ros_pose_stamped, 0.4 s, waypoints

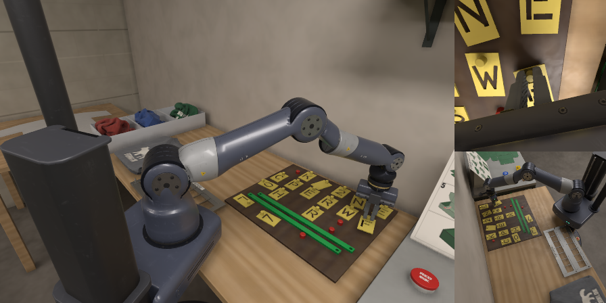R 468 -508 35, -1 0 -100, -15 -99 0, 11. Base. Camera -352 -372 625, 80 40 -45, 44 -90 -1
pose: {position: {x: 0.4683, y: -0.5083, z: 0.0352}, orientation: {x: -0.997, y: 0.073, z: 0.004, w: 0.002}}
gripper: {position: 0.0109}
base: {forward: 0.0000, left: 0.0000, turn_left: 0.000}

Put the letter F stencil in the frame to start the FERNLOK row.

pose: {position: {x: 0.4674, y: -0.4480, z: 0.0764}, orientation: {x: -0.996, y: 0.084, z: 0.003, w: 0.002}}
gripper: {position: 0.0062}
base: {forward: -0.0001, left: 0.0001, turn_left: 0.000}
